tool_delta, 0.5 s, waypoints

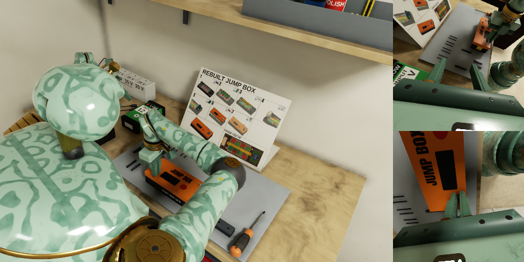R -104 724 696, 1 100 -1, -50 0 -87, 7. L -256 602 950, 73 58 -36, -44 0 -90, 54. Base. Camera 804, 3 61 79, 100 -5 0

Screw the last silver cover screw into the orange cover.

R499500500499499569515 L500500500 B500500500
